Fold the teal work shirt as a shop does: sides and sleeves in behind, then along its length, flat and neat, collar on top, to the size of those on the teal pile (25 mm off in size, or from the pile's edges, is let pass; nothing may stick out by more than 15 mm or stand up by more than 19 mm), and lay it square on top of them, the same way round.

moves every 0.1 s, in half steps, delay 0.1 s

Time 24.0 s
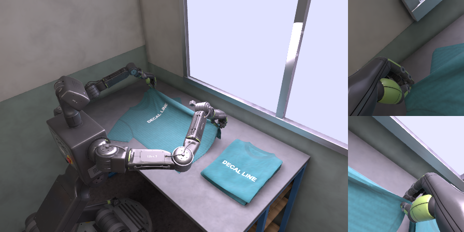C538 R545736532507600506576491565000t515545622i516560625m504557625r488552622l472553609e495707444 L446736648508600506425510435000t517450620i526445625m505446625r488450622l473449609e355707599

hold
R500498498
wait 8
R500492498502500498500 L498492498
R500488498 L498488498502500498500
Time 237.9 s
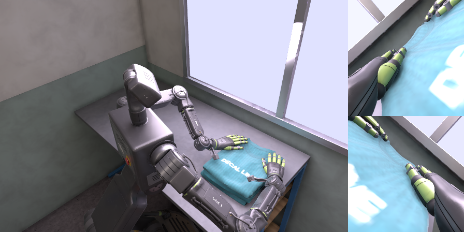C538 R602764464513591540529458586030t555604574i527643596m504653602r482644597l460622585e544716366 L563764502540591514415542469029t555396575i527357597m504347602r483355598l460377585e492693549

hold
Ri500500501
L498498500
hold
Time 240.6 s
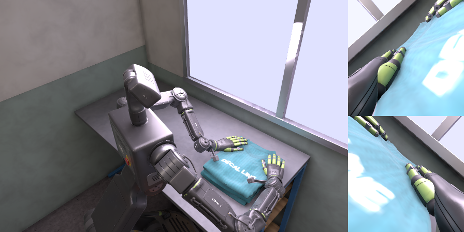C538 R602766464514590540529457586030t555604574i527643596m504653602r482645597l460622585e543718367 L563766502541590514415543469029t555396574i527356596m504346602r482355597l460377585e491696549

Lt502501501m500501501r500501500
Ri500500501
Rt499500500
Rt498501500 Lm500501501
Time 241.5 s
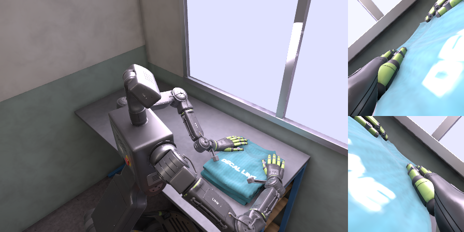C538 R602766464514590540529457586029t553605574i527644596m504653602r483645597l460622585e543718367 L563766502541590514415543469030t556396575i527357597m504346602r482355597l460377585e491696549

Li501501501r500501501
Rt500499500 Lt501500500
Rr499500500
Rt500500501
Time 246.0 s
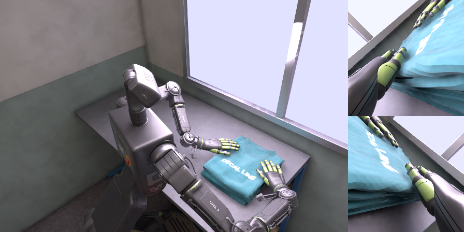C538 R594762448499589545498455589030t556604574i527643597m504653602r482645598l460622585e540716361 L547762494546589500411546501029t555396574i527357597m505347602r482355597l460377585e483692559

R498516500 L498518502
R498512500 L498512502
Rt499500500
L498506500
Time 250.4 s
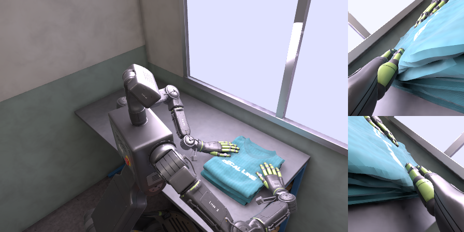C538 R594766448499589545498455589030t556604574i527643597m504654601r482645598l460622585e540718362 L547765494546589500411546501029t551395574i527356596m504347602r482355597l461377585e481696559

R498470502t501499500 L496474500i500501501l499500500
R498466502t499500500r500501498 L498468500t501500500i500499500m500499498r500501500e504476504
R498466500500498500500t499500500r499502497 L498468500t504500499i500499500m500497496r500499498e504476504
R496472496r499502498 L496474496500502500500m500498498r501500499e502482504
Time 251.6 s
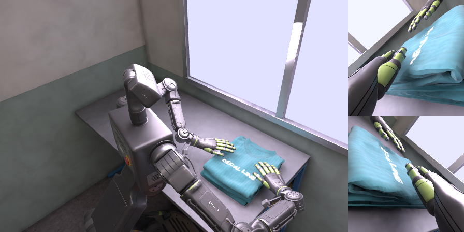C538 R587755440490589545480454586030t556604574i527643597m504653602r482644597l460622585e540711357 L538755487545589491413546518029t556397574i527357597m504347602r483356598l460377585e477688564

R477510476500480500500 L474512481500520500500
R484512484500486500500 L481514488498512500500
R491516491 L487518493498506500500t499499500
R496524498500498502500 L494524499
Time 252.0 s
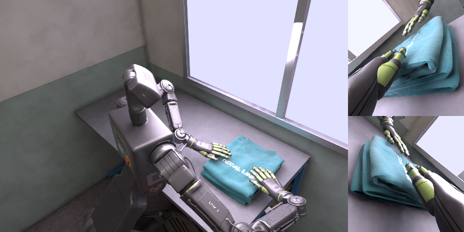C538 R583757434484589543468454583030t556604574i527643597m504653602r482644597l460622585e540712357 L533757483543589484416546530029t555396574i527357597m504347602r483356598l460377585e473692565

R498526500 L498526500t500500501
R498526500 L498526500t501500500
R498524500 L498524500e503514494
R498518500 L498520500
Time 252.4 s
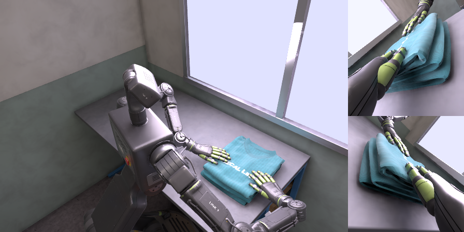C538 R583763434483588543468453582030t556604574i527643597m504653602r482644597l460622585e540715359 L533763483543589484417546531029t555396574i527357597m504347602r483356598l460377585e472697565

R498512500 L498514502
L496510502
R498502502t499500500 Lt501501501
hold
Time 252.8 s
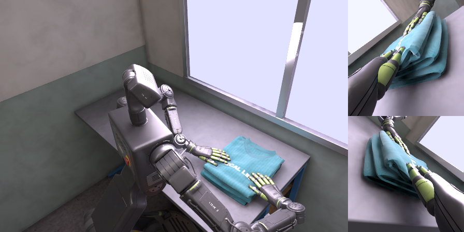C538 R583766434483588544468453582030t556604574i527643597m504653602r482645597l460622585e540716361 L533766483544588483417547530030t555395573i527356596m504346601r483355597l460377585e472698564

R498500500498500498500 Lm501502502r499501501
Rt500500501r500500501 Lt501502502r499501502l501501501
Lm501502503
Rm500500501 Li499502501
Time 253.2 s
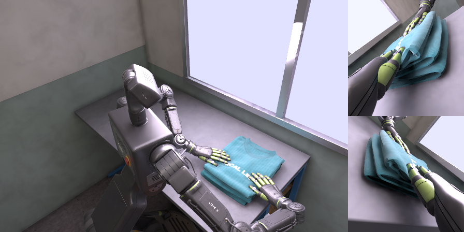C538 R583766434483589543468454582030t555604574i527643597m504654601r482645597l460623585e540716361 L533766483544588483417548530030t555395574i527356596m504346600r482355596l460377585e472699564

Rl500500501 Lm500503503
Rt500499501 Li499502502m500503503l500501501
Rt501499501 Lt501501502
Rt500499500m500499501 Lm500503503
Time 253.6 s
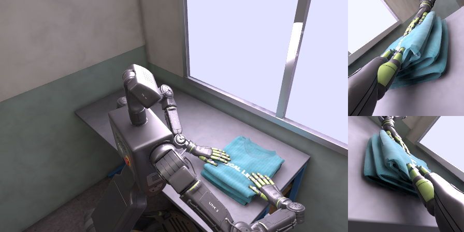C538 R583766434483589543468454582030t555604574i527644597m504654602r482645597l460623585e540716360 L533765483544588483417548530030t555396574i526356596m504346601r482355597l460377585e472698564

hold
Rm500499500 Lt501501501
Rt501500501 Lt502501501m500503503r500501501
Rt500501501 Li500501502
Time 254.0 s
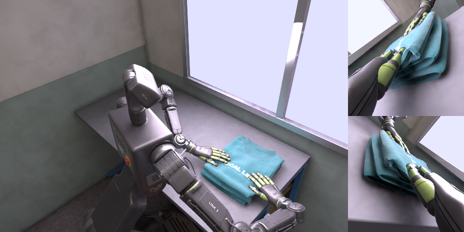C538 R583766434483589543468453582030t555604574i527644597m504654602r482645597l460623585e540716360 L533765482544588483417548530029t556396575i526357596m504347601r482355597l460377585e472698564

Rt501500501l501500500
Rr501499501 Lt502502501m500502504
Rt496501500 Lt501501501
Rt498501500 Lt501501501i501502502
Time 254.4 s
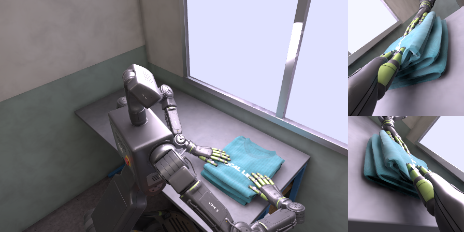C538 R583766434483589543468454582030t556604575i527644597m504653601r482645598l461623585e540716360 L533765483544588483417548530030t556396574i526356597m504346601r482355597l460377585e472699564

Rt501500500 Lm500501501r500502501l500501500
Lt500501501
Rt502499500 L496508502502500504500
Rr500499500l499500500 Ll500501501
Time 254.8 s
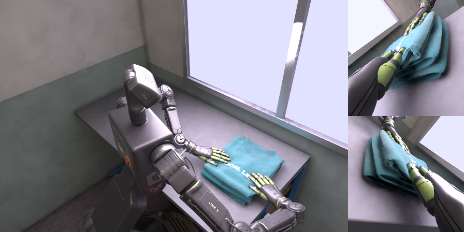C538 R583766434483589543468454582029t555604574i527644597m504653601r483645598l461623585e540716360 L533765483545588483418548530029t556396574i527357597m504347603r482356597l460378585e472699564

Rm500499501 Li500502501m500500499r500501502l500501502
Lm500500499
Lm500500498r500501502
Rt501499501m500500501l500499500 Lm500500498l499500501
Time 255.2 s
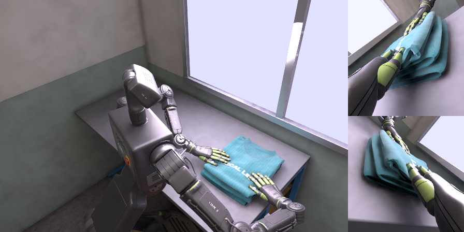C538 R583766434483589543468454583030t556604574i527644597m504653602r483644597l460623585e540716361 L533765483545588483418548530029t555396574i527357597m505347603r482356598l460378585e472698564

Lt502501502i500501502m500500498
Rr499500501 Lm500499496r500500501
Rr499500502 Lm500498495l500499499
Rm500499501l500500501 Lm500497494
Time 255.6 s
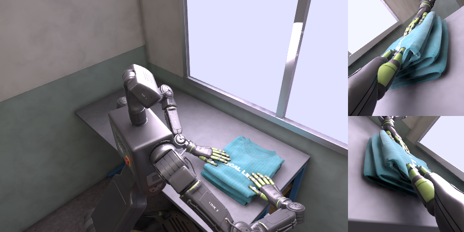C538 R583766434483589543468454583030t555604575i527644597m504654602r483645597l460622585e540716361 L533765483545588483418548530030t556396574i527357597m505347602r482356598l460377585e472698564

Lm500499497r501500500l500499498
Rr500499500 Lm500502502r500499499
Rr500499500 Lm500502504
Rt501500500 Lm500502504
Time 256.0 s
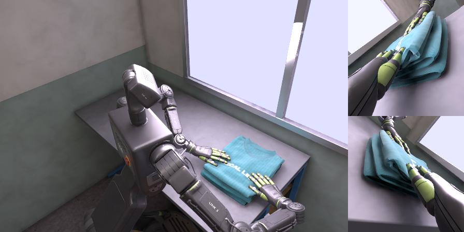C538 R583766434483589543468454582030t555604575i527644597m504653602r482645598l460623585e540716361 L533766483544588483417547530031t556396574i527356597m505344597r482354597l460377585e472698564

Lm500503505l500499498
Lm500502504r500501500l500499498
Lm500502503r500501500l500500498
Rt502499500r501500501l500500499 Lm500502503r500501499l500499497
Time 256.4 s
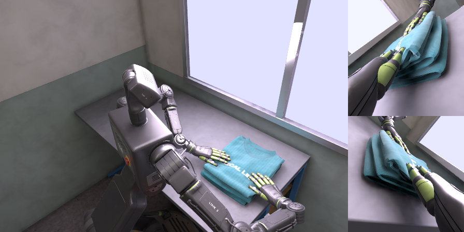C538 R583766434483589543468454582030t556604574i527644597m504653602r482645597l460623585e540716361 L533765483544588483417547530030t556396574i527356597m504346601r482354597l460377586e472698564

Lr500500498l500498495
Rt501500500 Lm500502502r500500498l499497493
Ri500499501 Lr500499497l499497493
Rl500500501 Lr500498495l499498494
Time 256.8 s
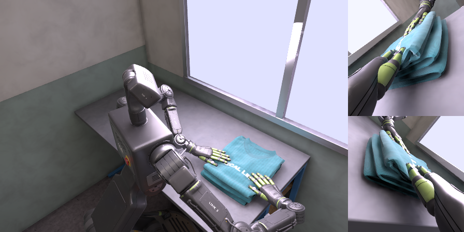C538 R583766434483589543468454583030t557604574i527644597m504653602r483645597l460623584e540716361 L533765483545588483417548530030t556396575i527357597m504346602r483355597l460376584e472698564

Rt501499501 Lr500500497l500501502
Rt500500501 Lt501501501r500501501l501502505
Lr500501503l501503506
Rt501499500r500499501 Lm500503503r500502504
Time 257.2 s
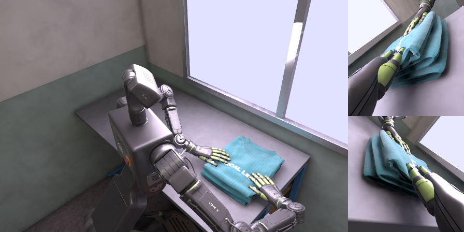C538 R583766434483589543468454582030t557604574i527643597m504653602r483645597l460623585e540716361 L533766483544588483417547530030t556396575i527357597m504346601r483354594l460375582e472698564

Rt499500501
Rt500500501 Lr500501502
Rr500499500 Ll500501501
hold
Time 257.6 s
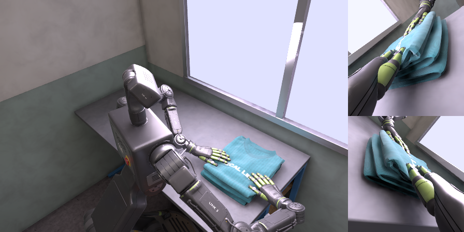C538 R583766434483589543468454582030t556604575i527643597m504653602r482645598l460623585e540716361 L533765483544588483417548530029t556396574i527357597m504346601r482355597l460377585e472698564

Lt500501501
Lm499503503
R498496502 L496502500
R498488500e503488494 L496496500t501501501
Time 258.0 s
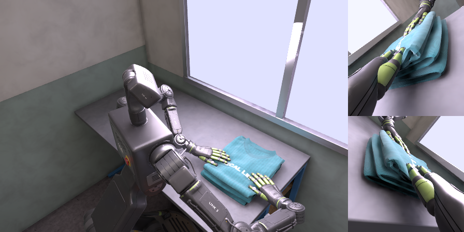C538 R583766434483589543468454582030t556604575i527643597m504653602r482644597l460623585e540716361 L533765483544588483417548530029t555396574i527357597m504347601r482355597l460377585e472698564

R498480500m499499500 L496486502
R498474500r500501500 L496478502
R498468502i500501500m500501499r500501500 L498470500t501500500i501500501m500501502
R498464502t500500499 L498466498i500499499m500499499
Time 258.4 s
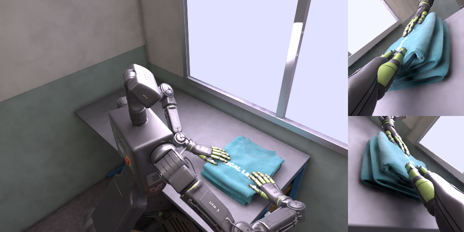C538 R583763434483589543468454583029t556604575i527643597m504652603r482645597l460623585e540714359 L533763483543589484417546531028t556397575i527358598m504349604r482355598l460378585e472696565

R496466500 L498468500t500499499m501498498e508472503
R496474498i500500499 L496474500
R491480491500496500500i500499500 L491480495500504500500i500501500
R486482483500490500500 L483482488500510500500t501500500i500501500
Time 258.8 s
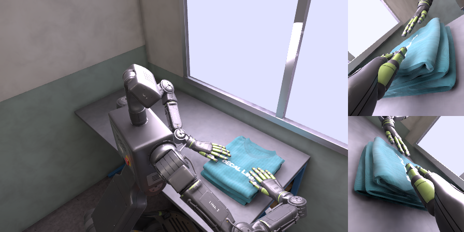C538 R583757434483589543468454583030t556604574i527644597m504654602r482645597l460623585e540711357 L532757483543589484417546531028t556396574i526359601m504347602r482355598l460378585e473691565

R479484476500486500500 L474486481500514500500i500496495
R475488472500484500500i500501500 L467488475500516500500t499500500
R473492471500482500500 L467492475500516500500e500494502
R475496470500482500500 L470498477500518500500e496500502
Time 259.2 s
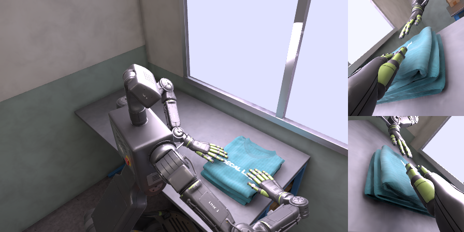C538 R579754429479589541460454579030t556604574i527644597m504654602r482645597l460623585e539709354 L527754478541589480420546539028t557396574i526360601m505347602r482355598l460378585e473689566

R475500470500484500500 L470502477500518500500i500501500e486516503
R473506471500482500500 L469506475498518500500
R473508475500484500500 L471510477498516500500i501497496
R478512478498486500500 L476512480500514500500
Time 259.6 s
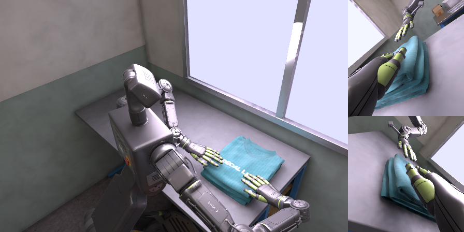C538 R573754422474589538450454573031t556603574i527644597m504654602r482645597l460623585e539707353 L521754473538589474426546549027t556396574i526362603m505347602r482355598l460378585e471691567

R486514485 L483514488500508500500
R493516495500496502500 L491518495500504500500
R496522500 L496524500
R498528500 L498528500
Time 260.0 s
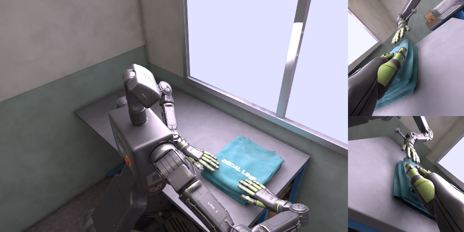C538 R570758418471589536445454569031t556603574i527644597m504654602r482645597l460623585e538708353 L517758470537589472430546554028t556396574i527360601m505347602r482355598l460378585e470695566

R496530500 L498530500e497522494
R496528500 L496528500e497520494
R498522500 L496522500e496518496
R498516500 L498518502i500497496e498514496
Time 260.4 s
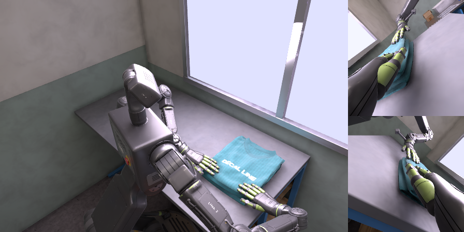C538 R570764418471588536445453569031t556603574i527644597m504654602r482645597l460623585e538711355 L517764470537589472430546554028t556396574i527359600m505347602r482355598l460378585e469700565

R498508500 Li500500499m500501501e498508498
Ri500499500 L496508502i500500499r500501501
R498502500498500498500 L498508502i500500498m500502503
Ri500498500m501498502 Li500500498m500503503
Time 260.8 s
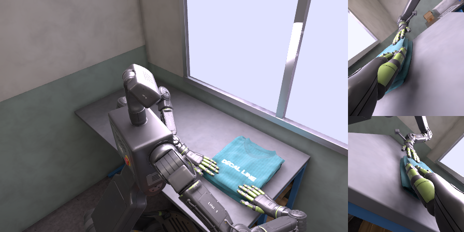C538 R570766418470588537445453569031t556603574i527645596m504654601r482645597l460623585e538713356 L517766470538588471430548554030t556396574i527357598m504345600r482354596l460377585e468702565

Li500500497m500503504r500502502
Rr500499501 Li500500497m501503504r500502503
Li500499495m501504504r500503503
Ri499498502 Li500499497m501504505l501501501
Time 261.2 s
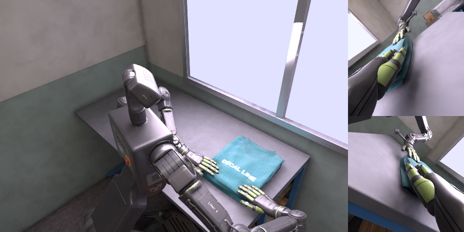C538 R570767418471588537445453569030t556603574i527644595m504654601r482645597l460623585e538713356 L518766470538588471431548554031t556396574i527356595m504345600r482354596l460377584e467702565

Ri499497503m501498502 Li500497496m501505505r501503504
Ri499497504r500499501l501499500 Li500500503l501501502
Li500502505m501505506r500504504
Rm501499502
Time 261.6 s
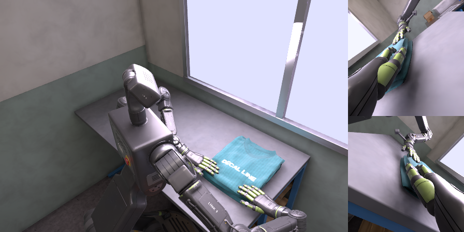C538 R570766418471588537445453569030t556603574i527642596m504653602r482645597l460623585e538713356 L518766470538588471431548554032t556396574i527354592m504345600r483354596l460376584e467702565

Rr500499501l500500501 Lm500506506r500504504
Ri500499502 Li500502502l500501501
Li500502502
Ri500500501 Li500502502m500505506l500501501
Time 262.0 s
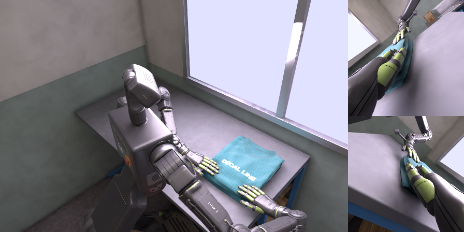C538 R570766418471588537445453569030t556603574i527642597m504654602r482645597l460623585e538713356 L518766470538588471431548554030t556396574i527356596m504346601r483355597l461377585e467702565

hold
R498498502i499500501 L496504502i499501502
R498492502m501498502 L496498502
R498486500r500499501 L496492502i499501502l500501501
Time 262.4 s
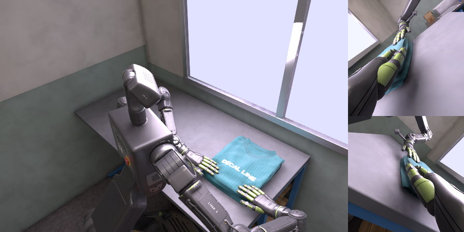C538 R570766418471588537445453569031t556603574i527644596m504654602r482645597l460623585e538712356 L518765470538588471431548554030t556396574i527356596m504347602r482355597l460377585e467702565

R498478500i499500500 L496484502m501505505e514478501
R498470500i500501499m500499501e503480490 L496474500e517472504
R498466502i500502498m499500499r500501499e503478490 L498468500i500500499e513474505
R498466502i501501498m499501499l500500499 L500468500m500499499r500498498l500499499e510474503
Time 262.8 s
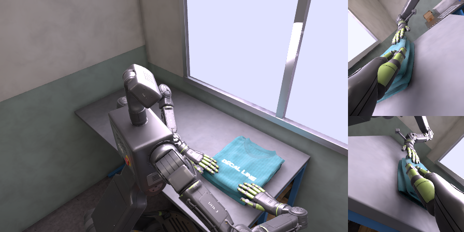C538 R570761418471589536445454569030t556603574i526644597m505652604r482644598l461623586e538710354 L517761470537589472430546554027t556396574i526357598m505351607r483358600l460378586e469698566

R494472505m500502498 L502472498m500496496e512478501
R491478507m500501499 L505480493m499496495r500498497e516484496
R483484514i500501498 L513484485i500499500e525490487
R478486522 L520484480e532492481
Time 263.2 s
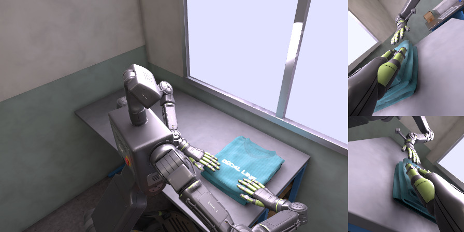C538 R569756419471589536445454570029t556603574i527642599m504653602r482645597l460623585e538707352 L518756469536589472430546554029t556396574i526357597m504348603r483356598l460377585e472694566

R474490525 L522488478e534492480
R476492521 L520492480i500500499m500499500
R480494516 L514496484i500501500
R485496512 L509498491
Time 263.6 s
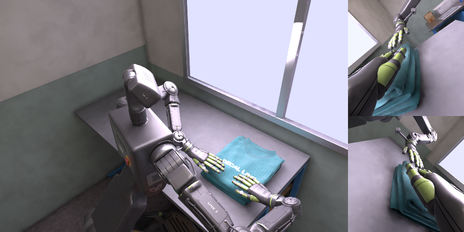C538 R564755424471589536445454570029t556603574i526641600m504653602r482645597l460623585e537706350 L523755464536589472430546554030t556396574i526356597m504346601r483356597l460377585e478692562

L504498496
R496498502
L498498500
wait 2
R498502502 L498502500
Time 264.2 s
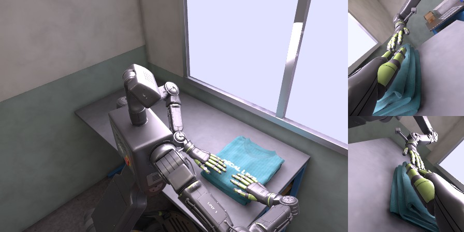C538 R563755425471589536445454570029t556603574i526641600m504653602r482645597l460623585e537706350 L524755463536589472430546554029t556396574i526357597m504346602r483356597l460377585e480693560

R498506500 L498508500
R496512500 L498512500
R496516500 L496516500
R496522500498500498500 L496520500
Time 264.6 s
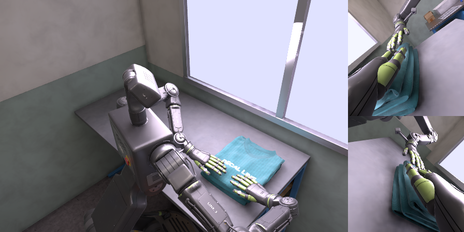C538 R563757425471589536445454569029t556603574i526641600m504653602r482645597l460623585e537707350 L525757463536589472430546554029t556396574i526357597m504346602r483356597l460377585e480694560

R498524500 L496524500500500502500e501514494
R496526500 L498526500e505512491
R496524500500500498500 L498524498502500500500e503516492
R498522500 L498520498502500500500
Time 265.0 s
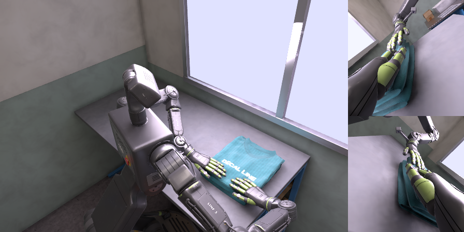C538 R563763425471589535445455570029t556603574i526641600m504653602r482645597l460623585e536709352 L524763462536589472429545554029t556396574i526357597m504346602r483356597l460377585e480698559

R496516500 L498516500
R496512500 L498512500
R498508500 L496508500r500500501
Ri501503496l500500501 L496506500500500502500
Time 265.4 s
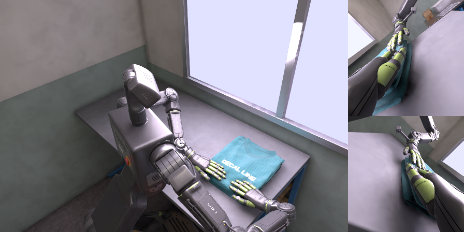C538 R563766425472589536444455570030t556603574i526642599m504654601r482645597l460623584e536711353 L524766462536589473430545555030t556396574i526356596m504346602r482355596l460376584e479701558

R498502500498500498500i501503496 Li501500501l500502502
Rr500499501 Lm501501501r500502503
Ri500502496 Li501501502
Ri500502495m500499502 Ll500503503
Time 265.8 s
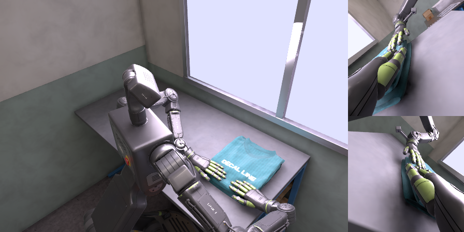C538 R563767425472589536444455570031t556603574i527644597m504654601r482645597l460623585e536712353 L524766462536589472430546554030t556396574i527355596m504346601r482354596l460376584e479701558

Ri500502494r500499502 Li500502502m501501501r500503503
Ri500503493l499499501
Rm500498502 Lm501501501r500502502
Ri500499503r500499501 Lm501501501
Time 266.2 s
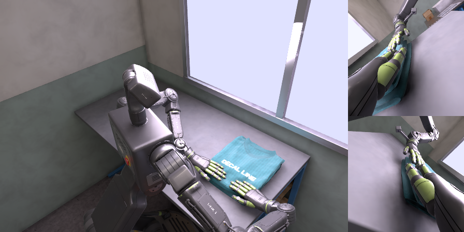C538 R563767425472589536444455570032t556603574i527646591m504655601r482646597l460623585e536712353 L524766462537589472430546554030t556396574i527356596m504346602r483355597l460377584e479701558

Rm501498502l500499501
Ri500498504m501498502 Lr500502502l501502503
Ri500498503r500498502 Li500502502
Ri500498502m500498502 Lr499503502
Ri500498502
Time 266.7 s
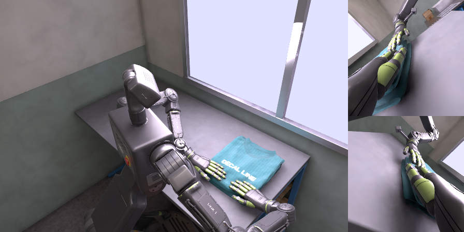C538 R563767425472589536444455570031t556603574i527645595m504654602r482645597l460623585e536712353 L524766462536589472430546554030t556396574i527356596m505347602r483355597l460377585e479701558

Ri500498502r501498501 Lr499502503l500503503
Rm501498502
hold
hold
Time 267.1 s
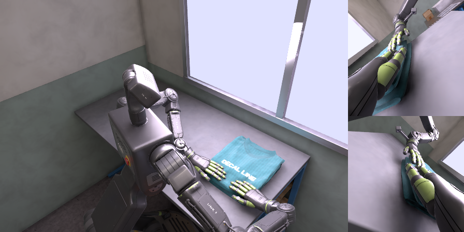C538 R563767425472589536444455570030t556603574i527643597m504653602r483645597l460623585e536712353 L524766462537589472430546554029t556396574i527357597m505347602r482355597l460377585e479701558

Ri499499501r500498503 Ll501502503
R498498498 L496502502m500501501
R498490498 L496494502r500503502
R498482500r500499502 L498486500
R498472500i500500501 L498478500l501502501
